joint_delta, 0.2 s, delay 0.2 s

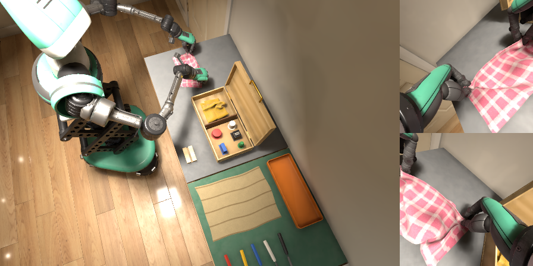R joints 70 35 -78 92 37 -62 60, 590 -75 27, 0 6 -100, 100 8 1, 0, tips 16 45 124, 25 52 126, 8 51 127, -10 42 56, -22 42 51. L joints 63 41 -67 90 50 -53 34, 601 126 28, -2 -10 -99, -96 28 -1, 0, tips 16 -44 124, 24 -49 125, 7 -48 126, -10 -43 56, -22 -41 51. Torso joints 230. Base. Camera 311 -826 1230, 13 35 -93, 94 -34 0

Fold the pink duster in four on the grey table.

R500500500500499500501536t498475499i498520499m498521497r500498506l501498507 L499501500502499500501536t499525500i499476499m499475498r500503510l501502506 B500500500
